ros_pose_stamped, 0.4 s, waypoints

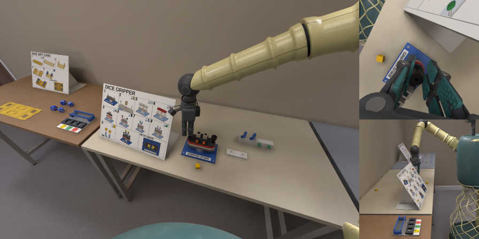R 613 13 130, -1 0 -100, 99 10 -1, 24. Base. Camera 134 7 604, 76 7 -65, 9 -100 0
pose: {position: {x: 0.6129, y: 0.0134, z: 0.1302}, orientation: {x: -0.670, y: -0.743, z: 0.003, w: 0.002}}
gripper: {position: 0.0242}
base: {forward: 0.0000, left: 0.0000, turn_left: 0.000}

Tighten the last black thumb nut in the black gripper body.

pose: {position: {x: 0.6271, y: 0.0078, z: 0.1298}, orientation: {x: -0.933, y: -0.361, z: 0.000, w: 0.000}}
gripper: {position: 0.0179}
base: {forward: -0.0001, left: 0.0000, turn_left: 0.000}
